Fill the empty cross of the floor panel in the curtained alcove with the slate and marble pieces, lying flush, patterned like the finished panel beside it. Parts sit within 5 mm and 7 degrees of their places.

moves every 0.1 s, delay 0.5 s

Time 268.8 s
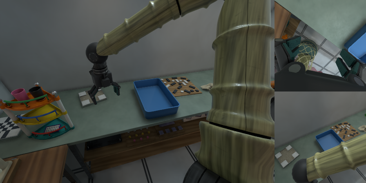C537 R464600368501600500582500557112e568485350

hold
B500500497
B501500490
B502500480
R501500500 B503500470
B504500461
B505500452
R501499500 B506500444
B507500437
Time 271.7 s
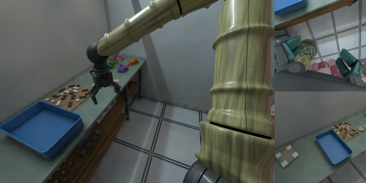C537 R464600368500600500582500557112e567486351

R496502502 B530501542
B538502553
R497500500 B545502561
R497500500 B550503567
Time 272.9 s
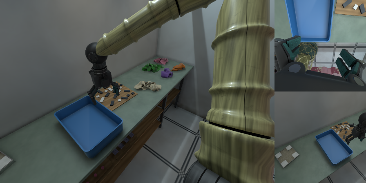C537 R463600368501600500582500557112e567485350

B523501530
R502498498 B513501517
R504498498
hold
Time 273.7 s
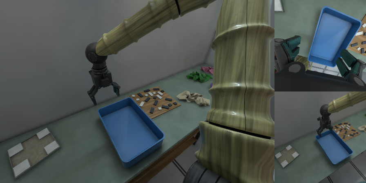C537 R464600368501600499582499557112e568485350

hold
hold
hold
R504500504500501500460 B500500500
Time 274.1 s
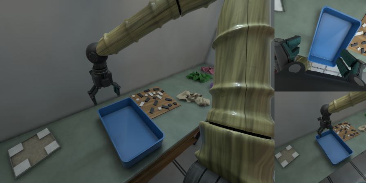C537 R464600368501600500582500557112e568485350

R511500509500503500460
R518500516500505500460
R525500522500507500460e523506500
R532501528500509500464e529509500
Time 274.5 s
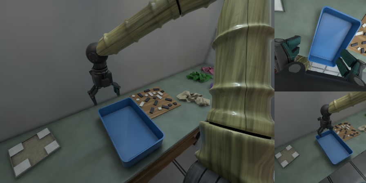C537 R464600368501600500582500557112e568485350

R538502534500511500500e532510499
R540503536501512500500e531511498
R541504536501512499500e529511498
R540505536500511499500e526511498
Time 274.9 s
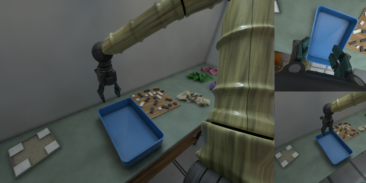C537 R469600374501600500585500553065e572486350

R540507536500511499500e524511498
R540509536501512499500e523512499
R540510536501512500500e521512500
R540513535501512500500e518512501
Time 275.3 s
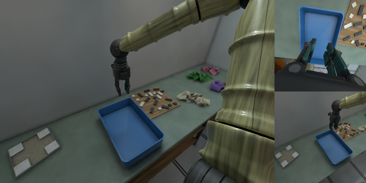C537 R486602388500600499593500538035e585491350

R539516535501511499500e515513502
R538518535501511499500e512514504
R537521534500512499500e511515506
R536524532501512499500e508515507
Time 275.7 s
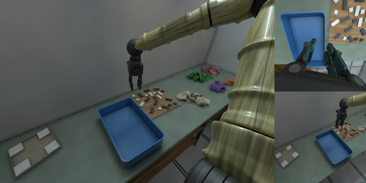C537 R505606406500600499598501519035e600498349

R534529531501512499500e506516509
R531533528501512500500e504517511
R529537526501512500500e501518513
R525542522501511499500e498519515
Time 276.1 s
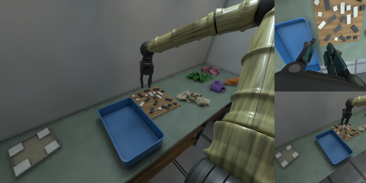C537 R520612419500600499600500504035e605503350

R521546519501511499500e495519516
R515547515501511500500e493519517
R510545510501510500500e491518516
R506539505501509500500e491515514
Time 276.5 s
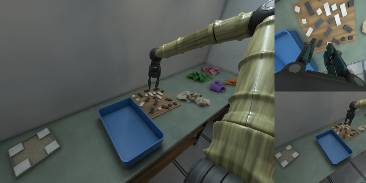C537 R536628433500600499599500484035e608513356

R502532502500507500500e492512511
R500522501500505500500e493509509
R499515500501504500500
R499508499
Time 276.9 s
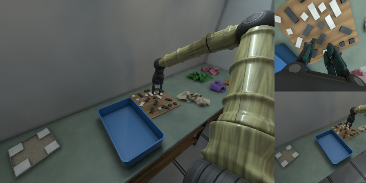C537 R544648440500600499595500468035e606522363

R500504499
hold
hold
hold
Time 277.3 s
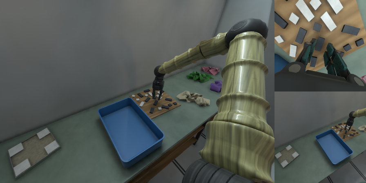C537 R545659441500600500592500460035e602526367

hold
R499499499
hold
R499499499
hold
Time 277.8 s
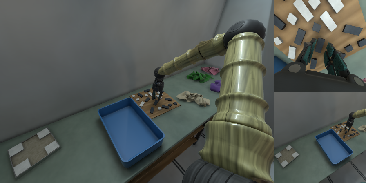C537 R545660441500600500592500460035e602526368

hold
R498503497
R497508495
R498512496
R499513497
R499513498
R499512499e500508504
R499509500
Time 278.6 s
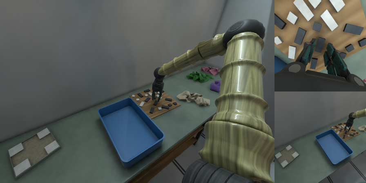C537 R544662440500600500592500460035e601526368

R500507500
R500504500
R500502499
R500501499
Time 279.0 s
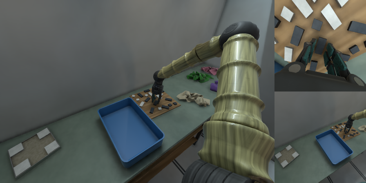C537 R544667439500600500592500460035e600528370

R500500499500500500485
hold
hold
R499500499
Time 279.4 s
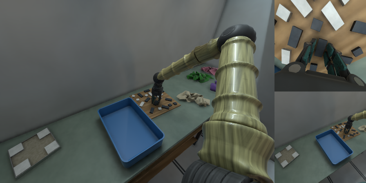C537 R544670440500600500592500460035e599530371

hold
hold
R500494500
R499486499
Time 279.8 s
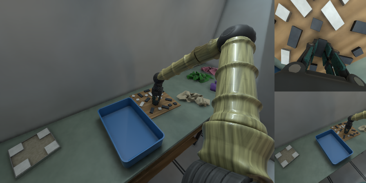C537 R544671439500600500592500460025e599530371

R497475498
R494466496500501500500e505484489
R484460491500502500500e502479488
R474458486500502500500e494474489
R464463481499502500500e484472492
R458471477499502500500e478475495
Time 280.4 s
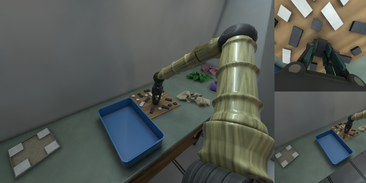C537 R544668439500600500592500460025e600529370

R454479476500502499500e474479498
R452484475500502500500e471481500
R451490474499502501500e468483501
R452493474499502501500e467486502
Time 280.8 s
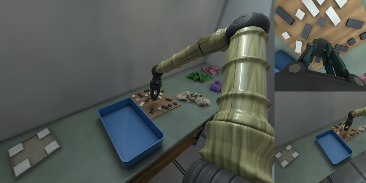C537 R536650435500600500591501458025e598516364

R451496473500502500500e465488503
R450497474500502500500e462488503
R451499474500502501500e460490502
R450499474500502501500e460491501
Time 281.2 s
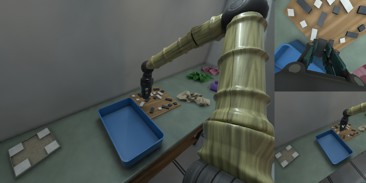C537 R516642425500600500589500455025e585507364

R451500473500502501500e459493501
R451500473499502501500e458493500
R451499474499502501500e457494498
R450499474500502500500e457496497
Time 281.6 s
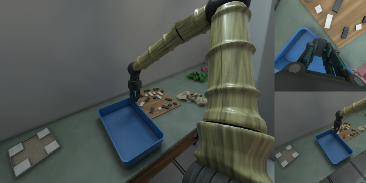C537 R497640415501600500588499452025e572503365

R450499474500502500500e458497496
R451500474500502501500e457498494
R451499474500502501500e458498493
R451499473500502501500e458500492
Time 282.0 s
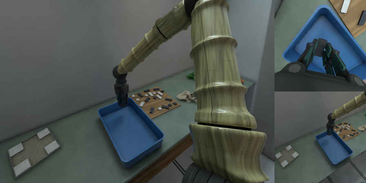C537 R473641402500600500586500449025e548498364

R450499473500502501500e458501491
R451500474500502500500e459503490
R452500474500502500500e459504490
R452500475500502501500
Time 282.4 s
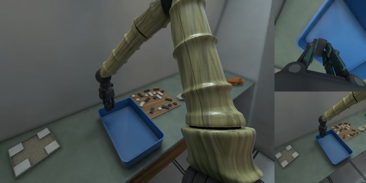C537 R455640392500600500585500447025e534497362

R451501474500502501500
R451503473500502501500e460509487
R451503474500502501500e462511488
R452505474499502501500e462512487
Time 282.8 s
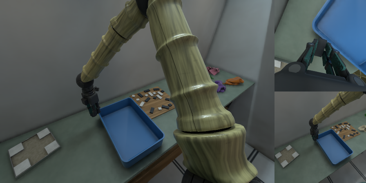C537 R431640379501600500583499444025e510497357

R452507474500502500500e460514486
R452509474500502500500
R453513475500502501500
R454516476500502501500e462522485
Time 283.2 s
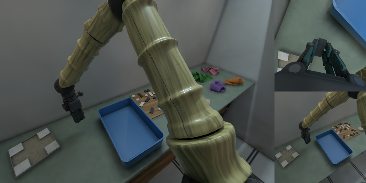C537 R412641369500600500581500442025e497499353

R458521478500502501500e464525487
R464526481500502501500e467526489
R475527486e474524492
R484526491e481521495
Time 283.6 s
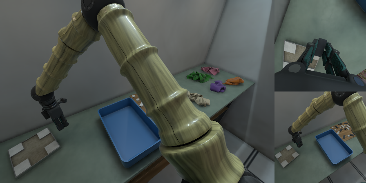C537 R388645357501600500579499439025e475508344

R492521496500501501500e488515498
R497514499e493510500
R500509500e497506500
R501505501e499503500
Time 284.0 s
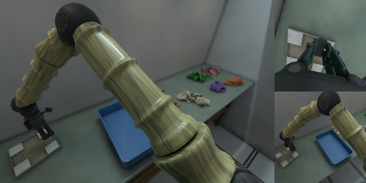C537 R371655348501600499577499437025e461519339

Re500500500
hold
hold
hold
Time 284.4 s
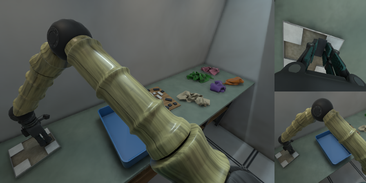C537 R368663346500600499577500436025e457524339

hold
hold
R501500500
hold
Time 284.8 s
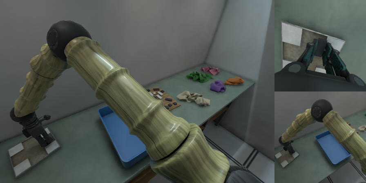C537 R368664346500600499577500436025e456524339

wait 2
R501504503
R502508506
R501508504500501500500
R501505501
R500503499
R500502500
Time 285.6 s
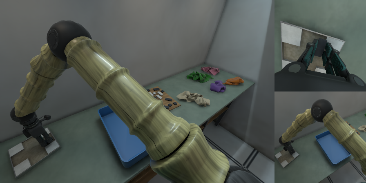C537 R368664346500600500577500436025e457524339

R502502500
R503501500
hold
hold
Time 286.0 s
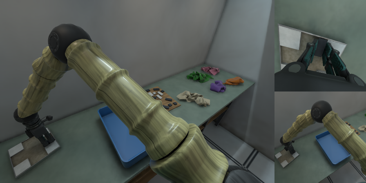C537 R369667348500600500576500435025e456526340

hold
R500500500500500500510
hold
R500499499e501501502
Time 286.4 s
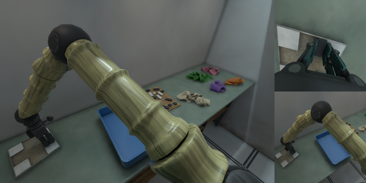C537 R369668348500600500576500435025e456526340

R500497499e502499502
R501494500e503496501
R501489501e504493500
R504482502e508488500
R509474505e514481502
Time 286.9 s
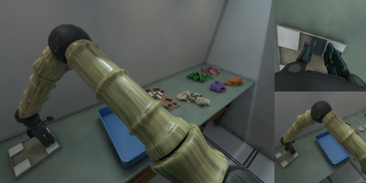C537 R369668348500600500576500435036e456526340

R518468511500499500500e522476506
R529467519e531473511
R537471524500499500500e537473514
R542476528e539476516
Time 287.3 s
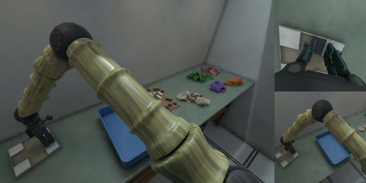C537 R370665348500600500576500435036e458523340

R544482529500499499500e539481517
R545486529e539484517
R546489530e539486516
R547491531e539489516
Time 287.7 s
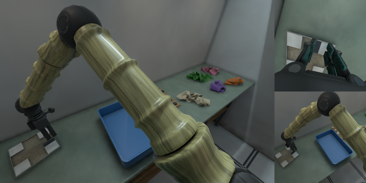C537 R377653353499600500577500436036e467514343

R546493530500499499500e539491515
R547495530e539493515
R546496530500499500500e539494514
R546497531e539496513
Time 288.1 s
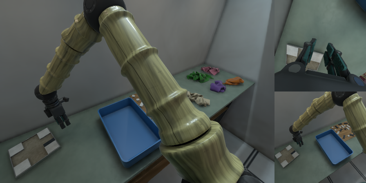C537 R399644367500600500578500437036e489504351

R547499530500499499500e539498512
R547499530e539500511
R547499530e539500511
R546500530e539501510
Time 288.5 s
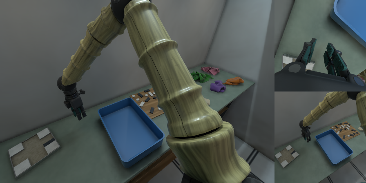C537 R419641380500600500578500438036e506500358

R546500531500499500500e539503509
R547500530e539504508
R546499530e539504507
R546500530501499499500e538506506
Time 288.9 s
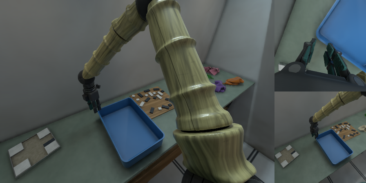C537 R440640393500600500579500439036e524500363

R546500530e538507504
R546499530e538508503
R547499530e537508503
R547500530500499499500e536509503
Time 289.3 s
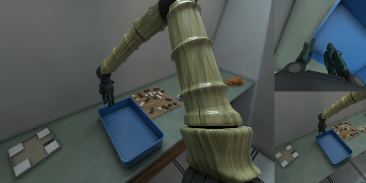C537 R460640407499600499580500439036e542502367

R547500530e535510502
R547500530e534512501
R547501530500499500500e532513500
R546504530e529514501
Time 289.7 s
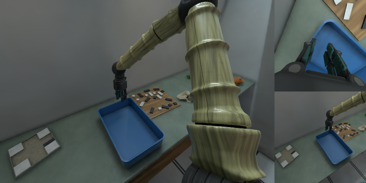C537 R480640420499600500580500440036e559505369

R544511529e525517504
R541519527501499499500e521521506
R536529523e514524509
R527537517e506525511
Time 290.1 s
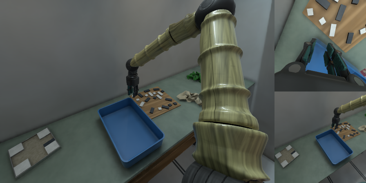C537 R501640433500600500581500441036e575511370

R517539511e500523512
R509535506e496520511
R504526502501499500500
R501518500
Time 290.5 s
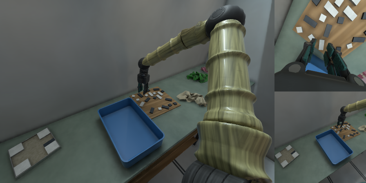C537 R520647446500600499582500443036e584520372

R499511500
R499506500
R499503499
hold
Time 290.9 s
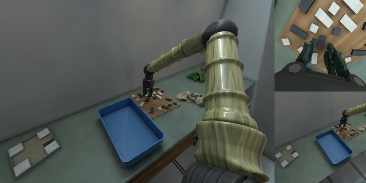C537 R526661450500600499582500443036e584528376

R500499499
hold
hold
hold
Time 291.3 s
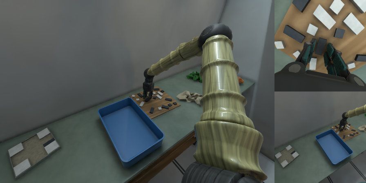C537 R527667450500600500582500443036e583531378

hold
R499499499
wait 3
R500502499
R500505499
R500506500
R499505500
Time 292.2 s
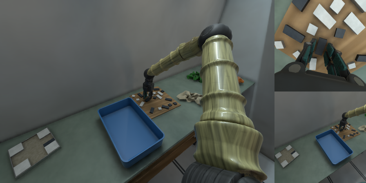C537 R527667450500600500582500443036e582531378

R499503500
R499502499
hold
R500500499
R500500500500500500485
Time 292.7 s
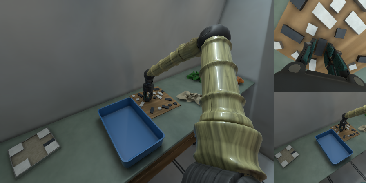C537 R527670450500600500582500443036e582532379

hold
hold
hold
hold
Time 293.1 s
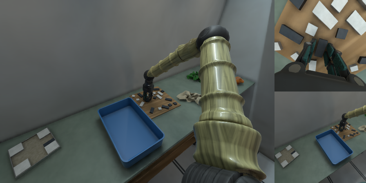C537 R527671450500600500582500443036e581532379

R500500499500500500494
hold
hold
R500493499e504498498
R499485499e505494496
